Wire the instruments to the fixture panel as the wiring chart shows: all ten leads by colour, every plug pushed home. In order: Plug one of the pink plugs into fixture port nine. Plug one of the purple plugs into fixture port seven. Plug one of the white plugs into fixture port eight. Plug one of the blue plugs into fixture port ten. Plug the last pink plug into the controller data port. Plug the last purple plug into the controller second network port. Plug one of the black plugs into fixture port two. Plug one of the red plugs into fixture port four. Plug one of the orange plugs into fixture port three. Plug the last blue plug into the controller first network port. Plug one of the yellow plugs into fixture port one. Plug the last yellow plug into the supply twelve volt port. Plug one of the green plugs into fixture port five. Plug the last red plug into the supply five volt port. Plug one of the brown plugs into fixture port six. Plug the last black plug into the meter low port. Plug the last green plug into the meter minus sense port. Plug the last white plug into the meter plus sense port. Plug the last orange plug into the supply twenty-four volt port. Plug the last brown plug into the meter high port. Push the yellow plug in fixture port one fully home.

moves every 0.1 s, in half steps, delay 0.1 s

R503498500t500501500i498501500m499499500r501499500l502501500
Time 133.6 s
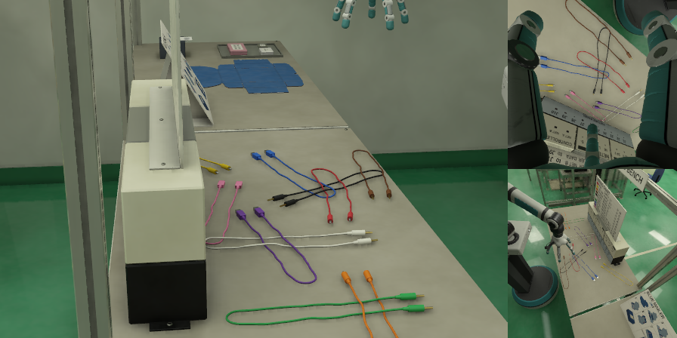C520 R573576734500600500480500402158t500410647i585472647m553573647r447573647l415472647e655485682

Rt500503500i495502501m497495501r503495501l505502501
Rt500526507i484505505m490486505r510486505l516505505
Rt500527506i484505504m490486504r510486504l516505504
Rt500527505i483505504m490486504r510486504l517505504
Rt500528501i483505502m490486502r510486502l517505502
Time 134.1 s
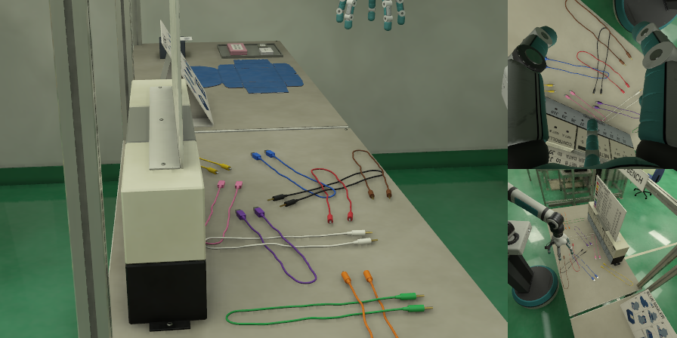C520 R573576734500600500480500402131t500431652i573476650m545562650r455562650l427476650e655485682

Rt500527499i483506501m490486501r510486501l517506501
Rt500521497i483506500m490486500r510486500l517506500
Rt500514496i484506499m490486499r510486499l516506499
Rt500511495i484505498m490486498r510486498l516505498
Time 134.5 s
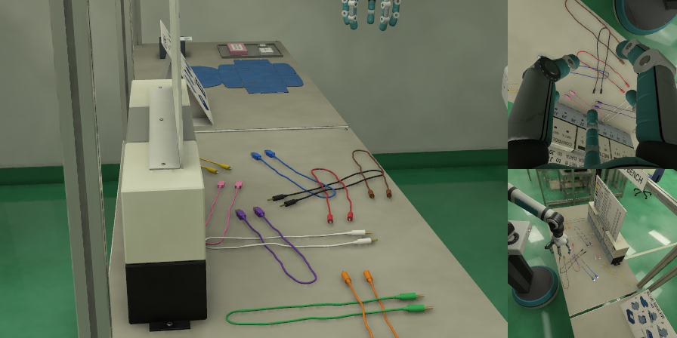C520 R573576734500600500480500402078t500466652i550484652m531543652r469543652l450484652e655485682

Rt500508495i484505497m490486497r510486497l516505497
Rt500505497i484505496m491488497r510487496l514504497
Ri486505496m492490498r510487495l512504498
Rm493491498r509487494l511504498
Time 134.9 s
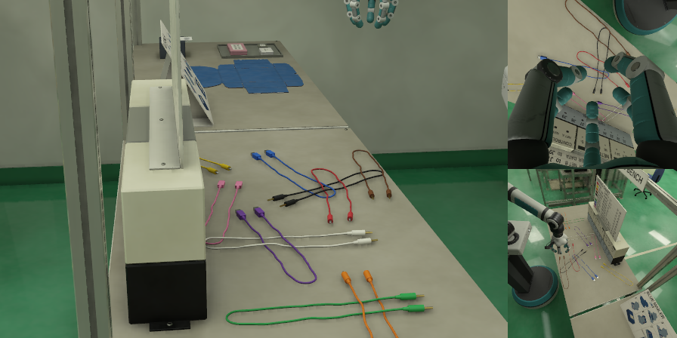C520 R573576734500600500480500402044t500476646i530490649m520527649r481526648l469490649e655485682

Rm493491498r509488494l510503498
Rr509488492l507502498
R504498501i499500500r508489492
Rr508489491
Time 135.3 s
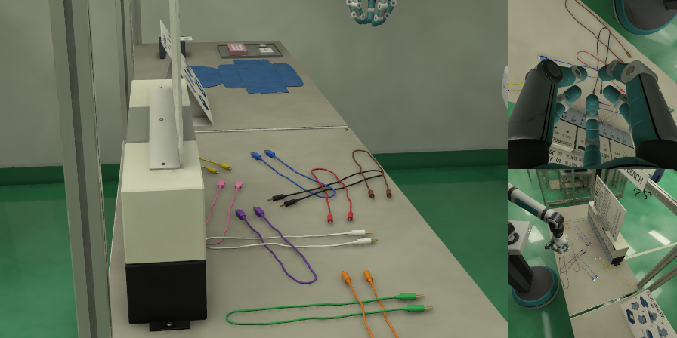C520 R573576734500600500480500402025t500476646i524493647m513518647r491513642l479493647e655485682

Rr507490491
Rr507490490
Rr507491489
R503498500r506491489
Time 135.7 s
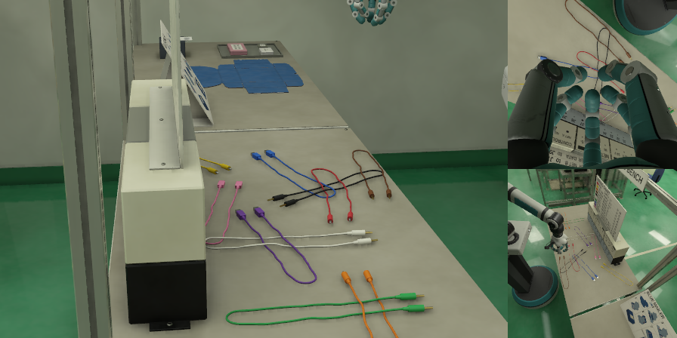C520 R573576734500600500480500402014t500476646i524493647m512516647r500500630l480493647e656485682

R503492500r506492488e500492500
R503480500r505493488e500482500
R501468501r505493488e500470500
R501460501r504494487e500462500
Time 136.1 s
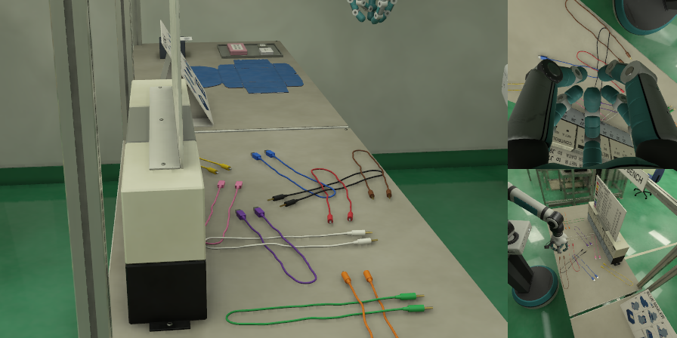C520 R573574734500600500480500402022t500476646i524493647m512516647r507490616l480493647e656483682

R503450500r504495487e501458499
R503448500r503497489e503458497
R503454500r501498491e501458499
R501456501r500499493e500458500
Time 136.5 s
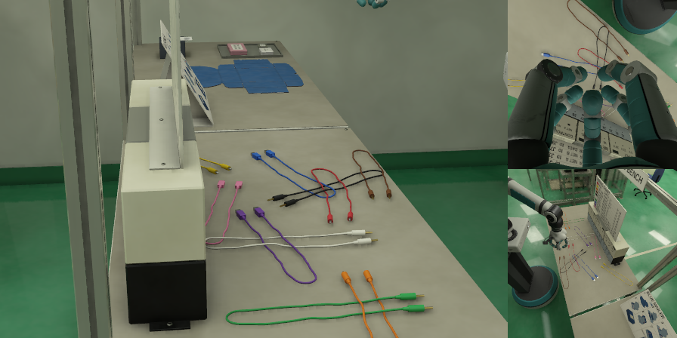C520 R573563734500600500480500402027t500476646i524493647m512516647r513483600l480493647e656472682

R501456501r500500495e500458500
R503458500e500458500
R504460501e500458500
R503458500e500458500
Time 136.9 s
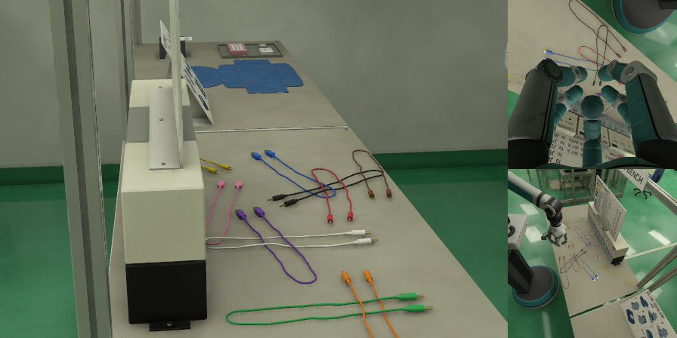C520 R573554734500600500480500402028t500476646i524493647m512516647r513483594l480493647e656463682

R501456501e500458500
R501456501e500458500
R503456500e500458500
R503458500e500458500
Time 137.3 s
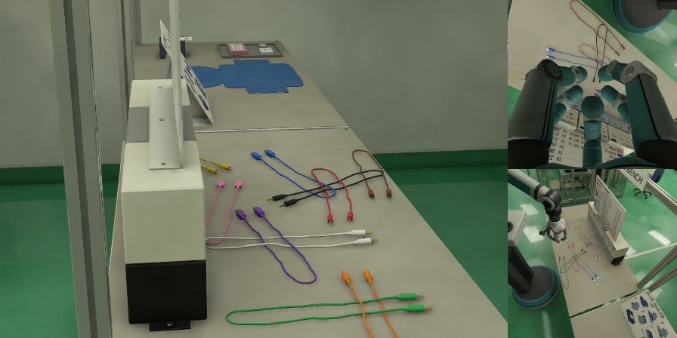C520 R573545734500600500480500402028t500476646i524493647m512516647r513483594l480493647e656454682

R503458500e500458500
R504458501e500458500
R504458501e500458500
R503464500e499458501
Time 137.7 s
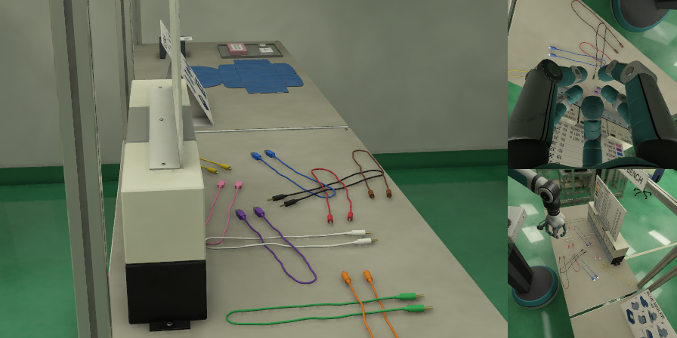C520 R573536734500600500480500402028t500476646i524493647m512516647r513483594l480493647e656445682

R501472501e497462503
R501484501e499478501
hold
hold
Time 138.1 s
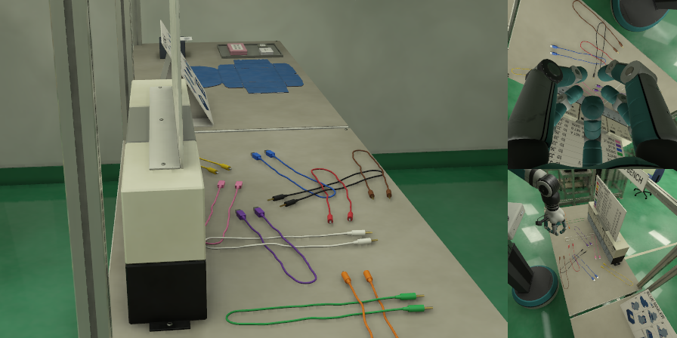C520 R573531734500600500480500402028t500476646i524493647m512516647r513483594l480493647e656440682

hold
hold
R503498500
B502500502
B508502507
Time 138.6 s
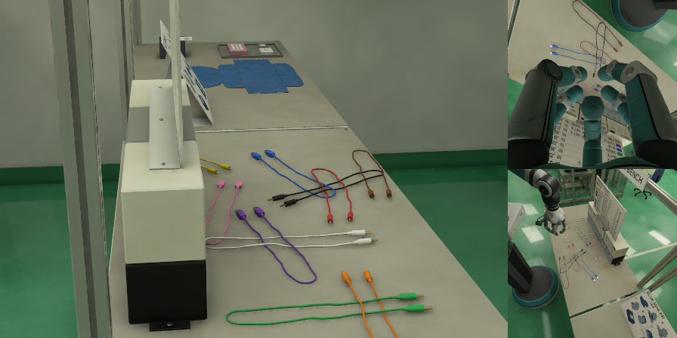C520 R573531734500600500480500402028t500476646i524493647m512516647r513483594l480493647e656440682

B517504515
B527506523
B534507530
B540508535
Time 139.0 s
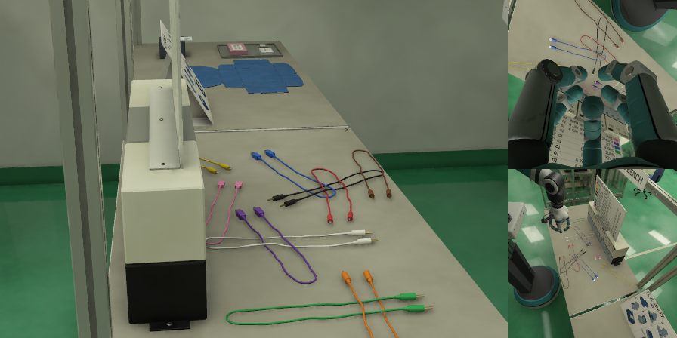C520 R562531728500600500485500401028t500476646i524493647m512516647r513483594l480493647e644440680

B544510539
B547511541
B548511542
B547510541
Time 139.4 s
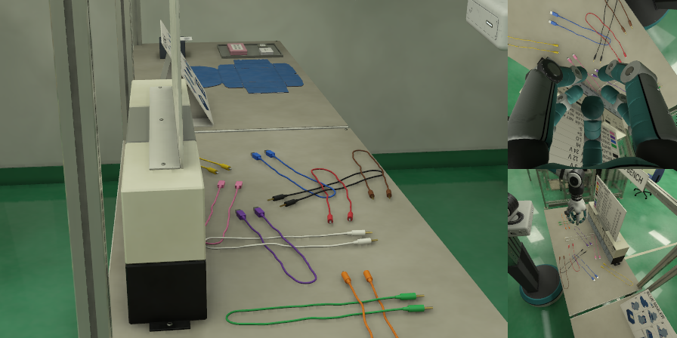C520 R535531712500600500497500400028t500476646i524493647m512516647r513483594l480493647e622440674

B543510539
B538509535
B532507529
B525505522
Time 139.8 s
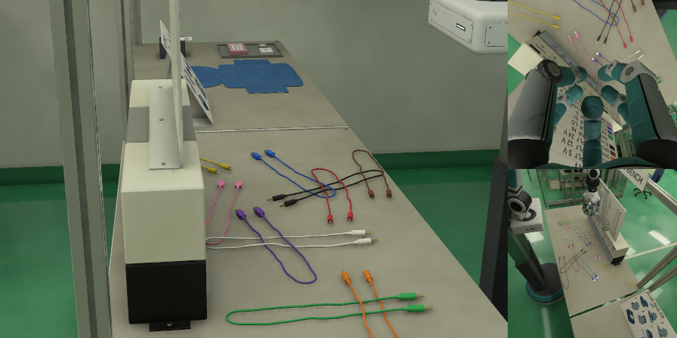C520 R514531696500600500507500400028t500476646i524493647m512516647r513483594l480493647e608440668

B516503514
B507501506
hold
hold
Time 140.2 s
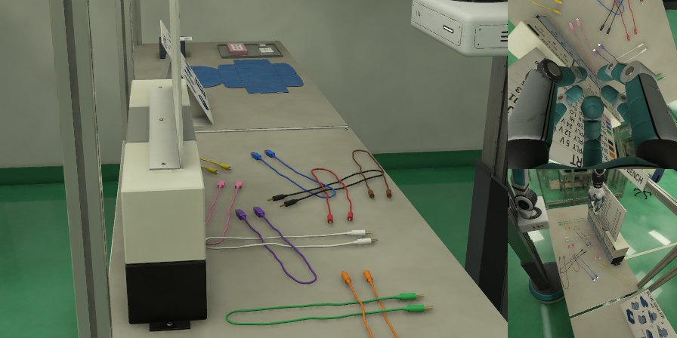C520 R505531687500600500512500401028t500476646i523493647m512516647r513483594l480493647e601439664

hold
hold
hold
hold
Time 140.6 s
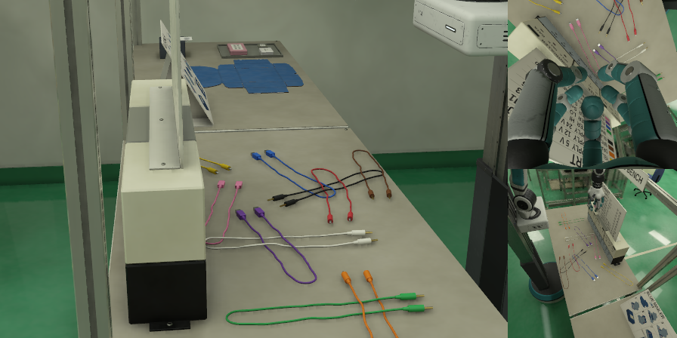C520 R506531688500600500512500401028t500476646i523493647m512516647r513483594l480493647e601440664

hold
hold
R504506498496504499500
R508516494489510498500
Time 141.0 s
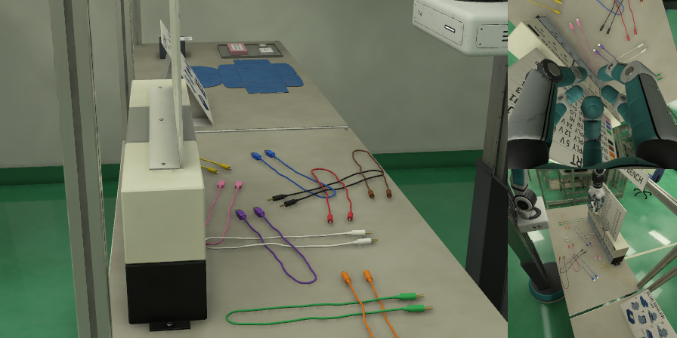C520 R506531688500600500511500401028t500476646i523493647m512516647r513483594l480493647e600440665

R511530488480520495500
R515542484473528494500
R518552481467534491500
R519556477463540490500
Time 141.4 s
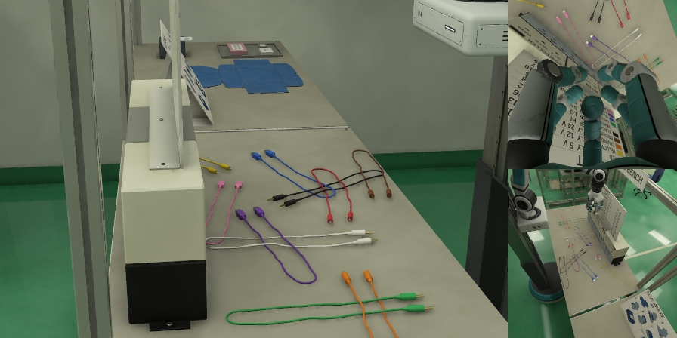C520 R508539684503599483494483402028t500476646i523493647m512516647r513483594l480493647e596441667

R519558477461544489500
R518554478463544487500
R516552480464544486500
R513550480465546484500
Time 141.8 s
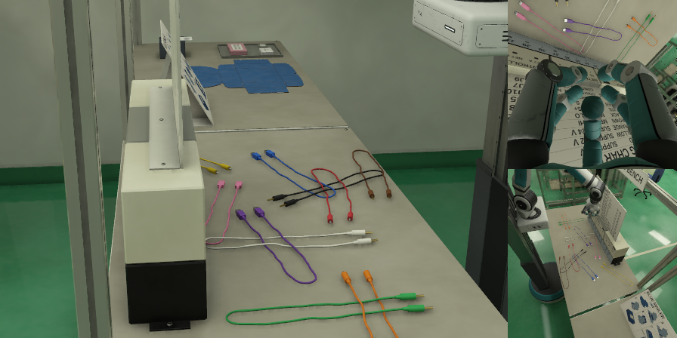C520 R511551678502590456461460417028t500476646i523493647m512516647r513483594l480493647e590443672

R511548483467546483500
R508546486467546483500
R507546487468546481500
R504544487470546480500
